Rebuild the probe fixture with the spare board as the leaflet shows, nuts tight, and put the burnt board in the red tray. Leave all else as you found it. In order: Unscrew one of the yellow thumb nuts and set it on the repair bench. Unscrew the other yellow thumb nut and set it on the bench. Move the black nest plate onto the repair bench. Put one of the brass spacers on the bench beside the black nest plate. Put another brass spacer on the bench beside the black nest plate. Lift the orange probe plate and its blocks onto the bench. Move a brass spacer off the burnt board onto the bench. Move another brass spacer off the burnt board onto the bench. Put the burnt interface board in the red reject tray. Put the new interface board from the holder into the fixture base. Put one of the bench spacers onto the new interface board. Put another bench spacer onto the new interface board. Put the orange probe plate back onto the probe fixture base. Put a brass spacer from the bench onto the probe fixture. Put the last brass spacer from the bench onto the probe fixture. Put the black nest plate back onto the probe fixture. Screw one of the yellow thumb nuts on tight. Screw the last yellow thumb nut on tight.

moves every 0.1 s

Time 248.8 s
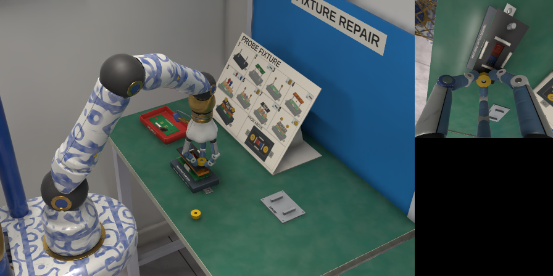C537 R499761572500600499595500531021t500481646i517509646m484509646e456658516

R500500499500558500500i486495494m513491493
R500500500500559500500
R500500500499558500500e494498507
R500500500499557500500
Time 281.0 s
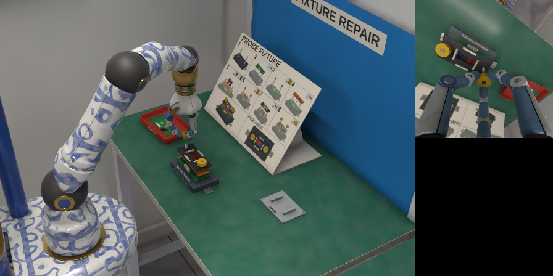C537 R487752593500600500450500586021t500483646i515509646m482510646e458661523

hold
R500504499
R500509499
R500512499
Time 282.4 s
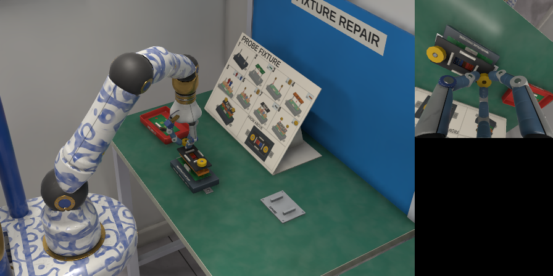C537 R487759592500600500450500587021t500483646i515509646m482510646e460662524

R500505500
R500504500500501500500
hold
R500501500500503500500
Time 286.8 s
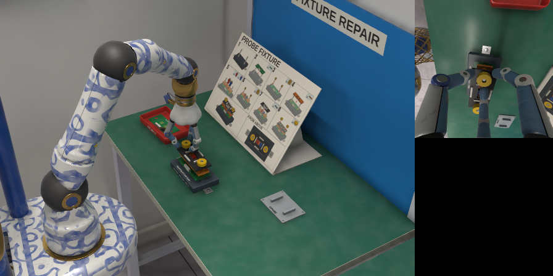C537 R487761592501600500597500525037t500473646i523513647m477513647e451659531

R500499501501445501500
R500500501500445500500
R500500500500446500500
R499500500501446500500
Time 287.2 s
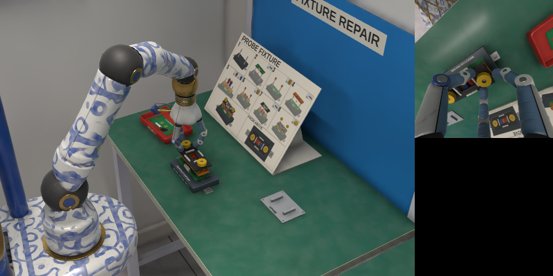C537 R487761593500600500546500589037t500473646i523513647m477513647e454660529

R500500500501446500500
R500500500500445500500
R500500500500446500500
R500500500500445500500e516507491
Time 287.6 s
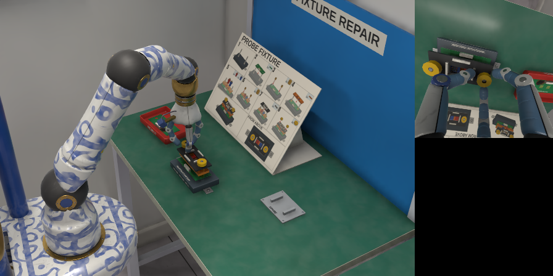C537 R487761593500600500467500594037t500473646i523513647m477513647e459662526

R500499500500445500500
R500500500500446501500
R500500500500446501500
R500500500501445500500
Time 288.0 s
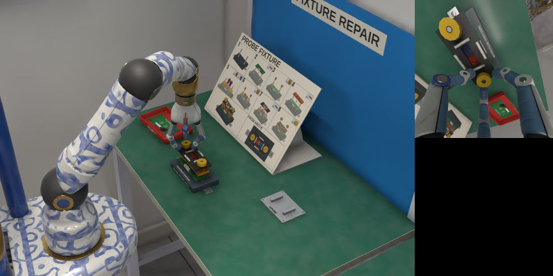C537 R487761593500600499408500539037t500473646i523513647m477513647e466665522

R500500500501446500500
R500500500501446500500
R500499500501448500500
R500499500500455500500e515513492
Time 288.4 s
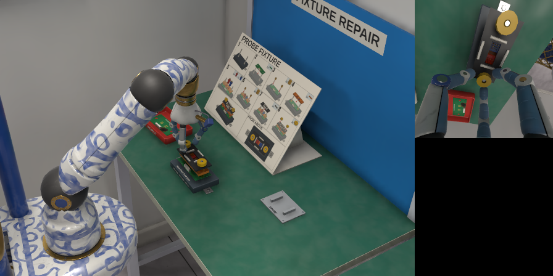C537 R487761593500600500405500469037t500473646i523513647m477513647e473670518

R499500500500466500500
R500500500500481500500
hold
R500500500
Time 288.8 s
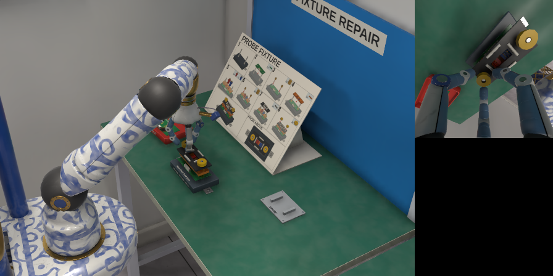C537 R487761593500600500426500432037t500473646i523513647m477513647e476673516

hold
Rt500502500i497498500m503498500
Rt500505500i495497500m505497500
R500500500m505497500
R500500500500501500500t500505500i495497500m505497500
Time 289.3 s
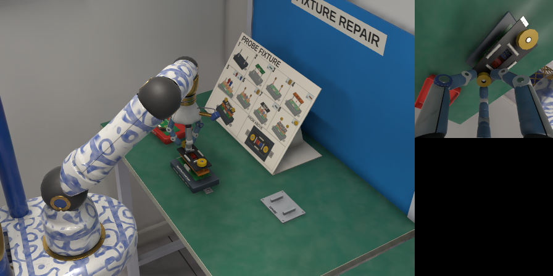C537 R487761593500600500426500433029t500477646i519511647m480511647e476673517

Rt500505500i495497499m505497499
R500500500500501500500t500505500i495497499m505497499
R500500500500503500500t500502499i497498498m503498498
R500500500500514500500t500505497i492496496m509495496
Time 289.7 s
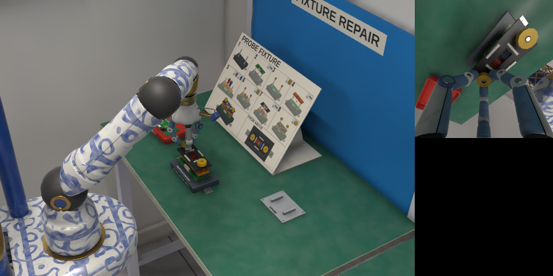C537 R487761593500600500424500435023t500480647i517509647m483510647e476673517

R500501500500528500500t500509495i487493493m513492493
R500500500500541500500t500510495i485493492m514491492
R500500500500550500500t500509496
R500500500499553500500i485494493m513491493
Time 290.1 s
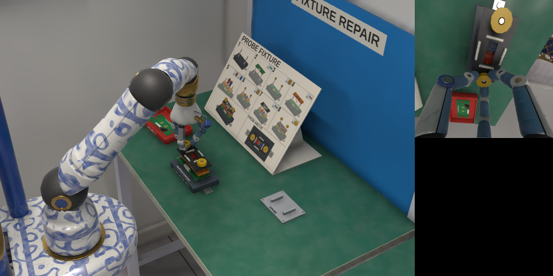C537 R487761593500600500401500486021t500481646i517508646m484510646e470668519

R500499500499554500500
R500500501499555500500e486491508
R500500500500554500500
R501500500500554500500
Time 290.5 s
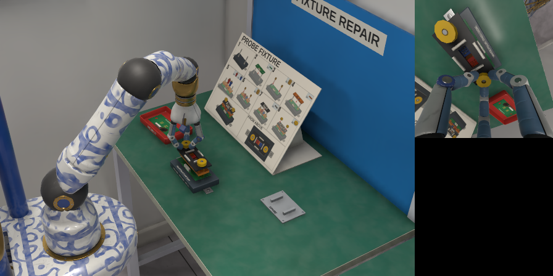C537 R487761593500600500422500563021t500481646i517508646m484510646e464664523

R501500500499555500500
R501500500499555500500
R501500500499554500500i484496493m512490493
R500500500499554500500
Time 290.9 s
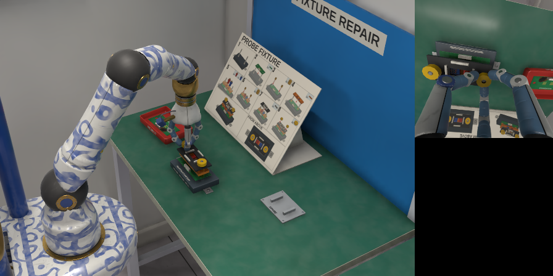C537 R487761593500600500493500600021t500481646i517508646m484510646e458661527

R501500500499555500500e491496506
R501500500499555499500
R501500500499554499500
R501500499500554500500
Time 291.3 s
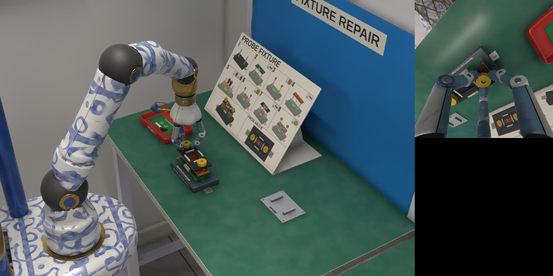C537 R487761593500600500569500573021t500481646i516508646m484509646e453660530

R501500499500555500500
R501500499499554500500
R501500499499554500500
R500500499500555500500
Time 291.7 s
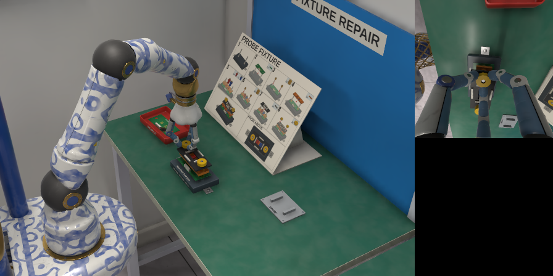C537 R487761593500600500600500499021t500480646i516508646m484509646e449659533

R500500499500555499500
R500500499499554500500
R500500500499554500500e496500504
R500500500499554500500
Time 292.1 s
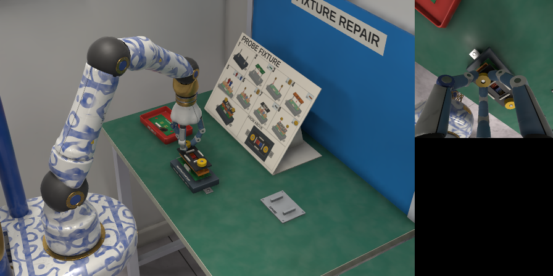C537 R487761593500600500574500433021t500481646i515508646m483509646e446658535

R500500500500554500500
R500500500500554500500
R500500500499553500500
R500500500499546500500
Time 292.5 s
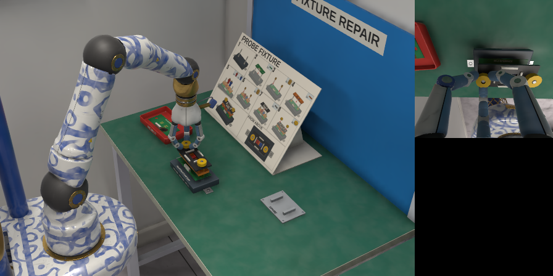C537 R487761593500600500502500400021t500481646i515509646m483509646e443658538

R500500500499535499500i487495494m514492493
R500500500500519499500
R500500500500506500500
hold
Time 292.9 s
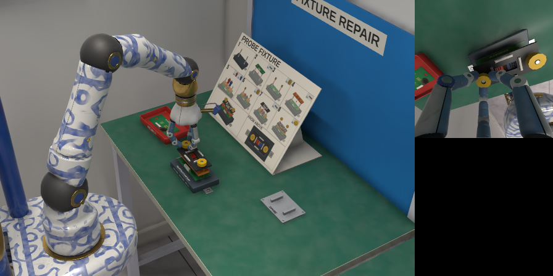C537 R487761593500600500460500408021t500481646i515509646m483509646e442658539

hold
Rt500505498i493497497m507496497
R500500500500497500500t500499500i499500500m501500500
R500500500500486500500i501500500m499500500
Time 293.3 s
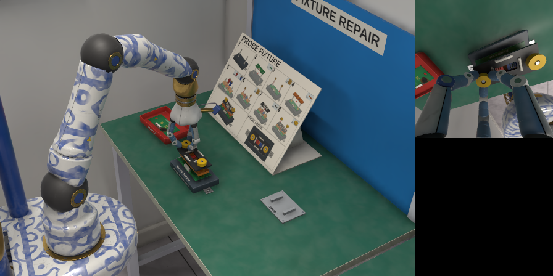C537 R487761593500600500464500407023t500480646i516510646m482509647e442658539

R500500500500472500500t500498500i501501500m499501500
R500500500501458500500t500498500i502501500m499501500
R500500500501447500500t500498500i503501500m498502500
R500500500500442500500t500496500i507503500m496504500
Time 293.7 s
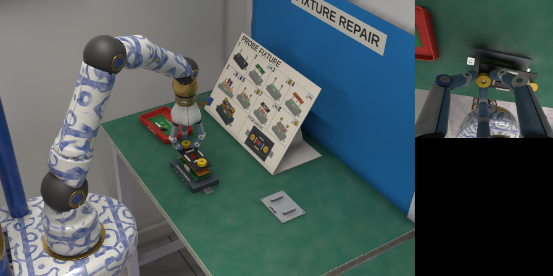C537 R487761593500600500531500405028t500478646i518511646m480511647e444658537

R500500500500441500500i506503500
R500500500501442501500i504502500m498502500
R500499499501442501500t500498501e510501491
R500499500501442500500
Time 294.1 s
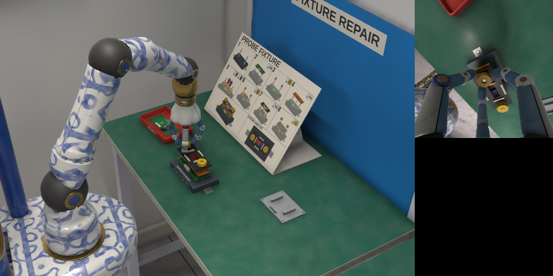C537 R487761593500600500588500453037t500475646i523513647m474510647e447658534

R501499500501441500500
R503500500501441500500m507507499
R504499501501441499500m508512500
R500500501500441500500m502503500
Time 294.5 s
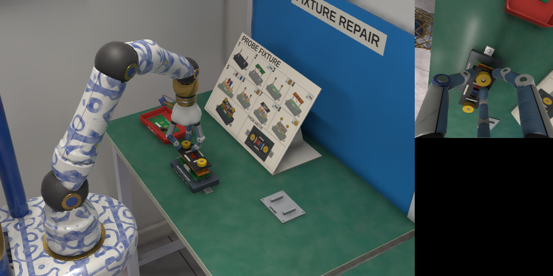C537 R487761593500600500592500539038t500473647i523513647m476513647e451659531

R499500501500442500500
R500500500501442500500e513504491
R500499499501441500500m500499500
R500500499500441500500
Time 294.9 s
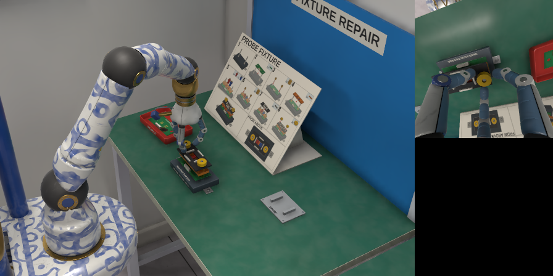C537 R487761593500600500516500599037t500473647i523513647m477514647e456660528

R500500500500442500500
R500500500500442501500
R500500500500442501500
R500500500501442500500
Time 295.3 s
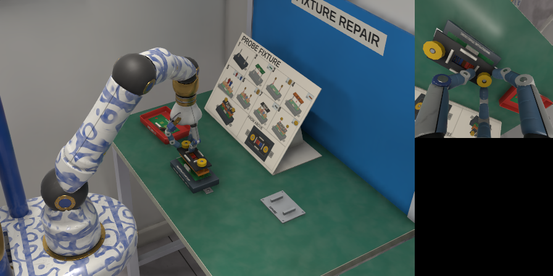C537 R487761593500600500434500575037t500473647i523513647m477514647e461663525

R500499500501442500500e516509489
R499499500501441500500
R500500500501441500500
R500500500500442500500
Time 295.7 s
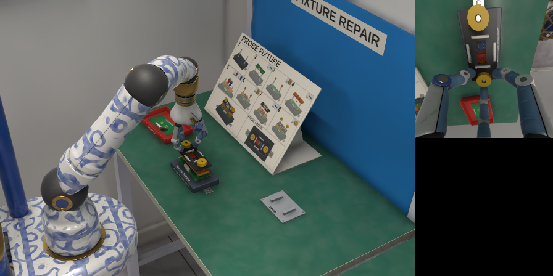C537 R487761593500600500400500508037t500473647i523513647m477514647e468667520

R500500500500443500500
R500500500501453500500
R500500500501464500500
R500500500500481500500
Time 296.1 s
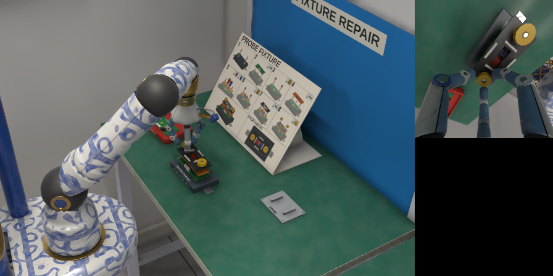C537 R487761593500600500422500437037t500473647i523513646m477514647e474672517

R500500500500494500500
hold
hold
Rt500504500i498499500m503498500
R499499500500501500500t500506500i496498500m505497500
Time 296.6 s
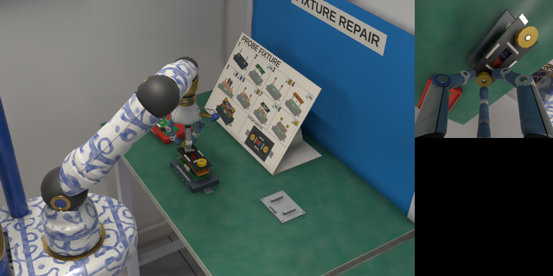C537 R487761593500600500423500436036t500474647i523513646m477513647e475672517

Rt500506500
R500500500500501500500t500506500i496498500m505497500
Rt500506500i496498500m505497500
R500500499500504500500t500501499i496498500m505497499
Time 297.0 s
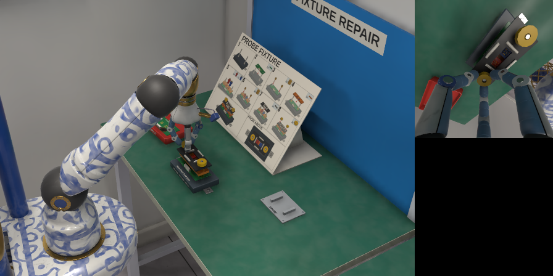C537 R487761593500600500422500437024t500481647i518511647m483510647e475672517

R500500499500515500500t500500499i496497500m501499499
R500500499499528500500t500506497i496497498m506497497e494495503
R500500500499542500500t500512496i491495495m510494495
R500500500499552500500t500515494i487494493m515491492
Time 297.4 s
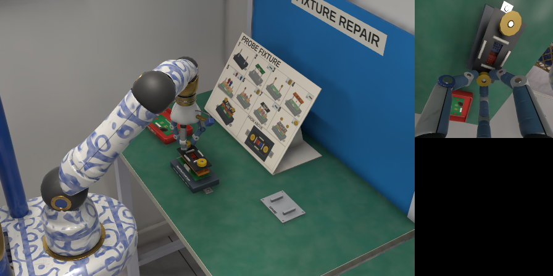C537 R487761593500600500404500473022t500481647i517509647m484510647e472670519

R499499499500557500500
R499500499500559500500i487493493
R499500499499558500500
R499499500499559500500
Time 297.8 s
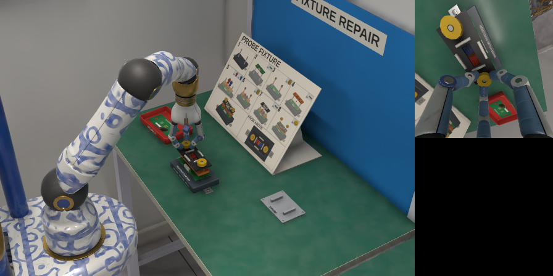C537 R487761593500600500417500556021t500482647i516510646m484509646e464664523

R499499500499559500500
R499500500499558500500e489494508
R499500500500558500500
R499500500500559500500
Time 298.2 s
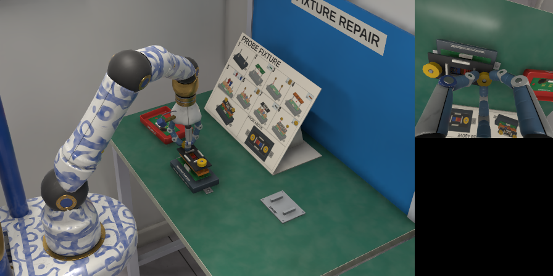C537 R487761593500600500491500600021t500482647i517510646m484509646e458661526

R499500500499558500500
R500499501499558500500
R500500501500559500500
R500500500500558500500
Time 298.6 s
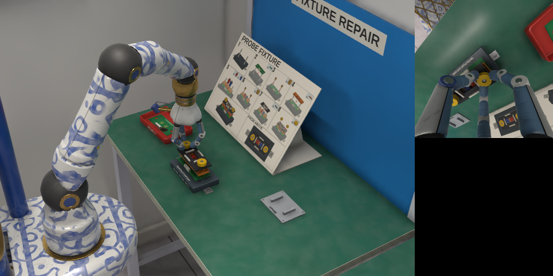C537 R487761593500600500572500570021t500482647i517510646m484509646e453659530

R500500501499558500500
R500500501499558500500
R501500500500559499500
R501500500500559499500e493499504
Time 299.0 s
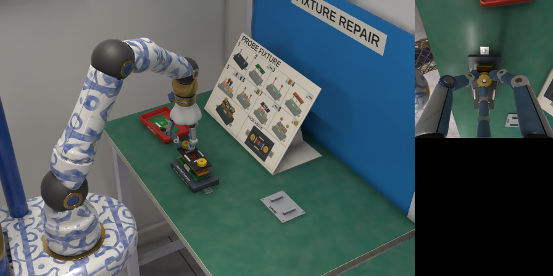C537 R487761593500600500599500489021t500482647i517510646m484509646e448658533

R501500500500559500500
R501500500499558500500
R501500500499558500500
R501500500499559500500
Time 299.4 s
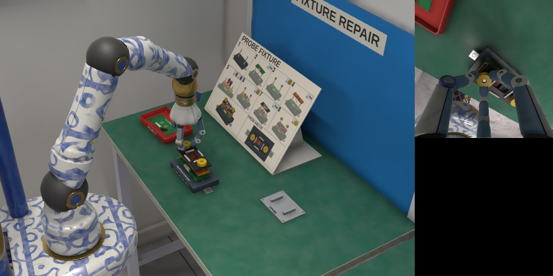C537 R487761593500600500564500423021t500482647i517510646m484509646e445658536

R501500500499559499500
R501500499499556499500
R501500499500547500500
R501500499500536500500t500512495i488491493
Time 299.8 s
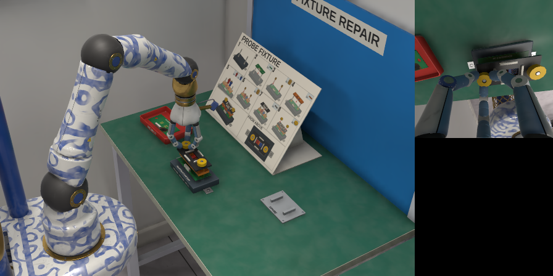C537 R487761593500600500476500403021t500482647i516510646m484509646e442658538

R501500499499519500500
R501500499499506500500
hold
hold
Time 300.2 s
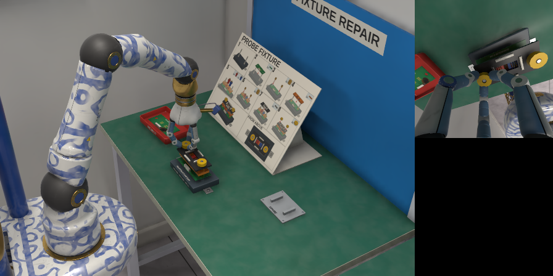C537 R487761593500600500460500408021t500482647i517509646m484509646e441658539

Rt500506498i494496497m507496497
R501500499500497500500t500501500i499500500m501500500
R501500499500485500500t500499500i501500500m499500500
R501500499500472500500t500498500i502501500m499501500
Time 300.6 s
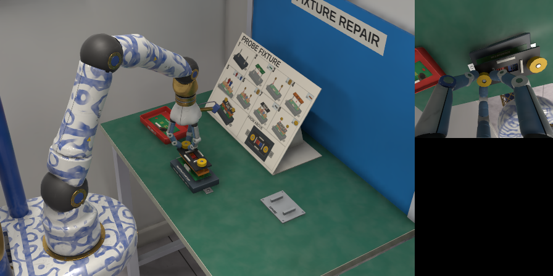C537 R487761593500600500468500405024t500481647i517511646m482509647e442658539

R500500499500459500500t500498499m499501499
R500500499500449500500t500497500i503501500m499502500
R500500500501445500500t500494499i506503500m496504499e509500492
R499500500501446500500i505503500m496503500
